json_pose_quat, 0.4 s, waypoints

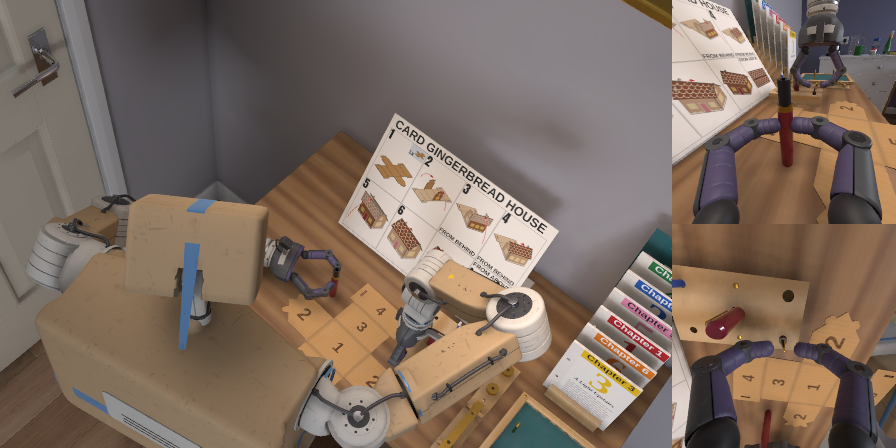R 340 -266 45, -1 0 -100, -99 15 1, 20, tips 0 -19 130, 0 18 130. L 400 -74 64, 12 -99 -3, -99 -12 0, 8, tips 0 14 129, 0 -11 130. Base. Camera -429 -382 1628, 51 20 -84, 47 -88 8
{"right": {"position": [0.340, -0.266, 0.045], "rotation": [0.001, 0.653, -0.757, -0.003], "gripper": 0.020, "thumb": [0.000, -0.019, 0.130], "index": [0.000, 0.018, 0.130]}, "left": {"position": [0.400, -0.074, 0.064], "rotation": [0.462, 0.537, -0.478, 0.520], "gripper": 0.008, "thumb": [0.000, 0.014, 0.129], "index": [0.000, -0.011, 0.130]}, "base": [0.000, 0.000, 0.000]}

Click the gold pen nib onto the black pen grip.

{"right": {"position": [0.339, -0.266, 0.029], "rotation": [-0.001, 0.652, -0.758, -0.002]}, "left": {"position": [0.400, -0.074, 0.063], "rotation": [0.462, 0.537, -0.477, 0.520], "gripper": 0.000, "thumb": [0.000, 0.002, 0.123], "index": [0.000, 0.011, 0.113]}}
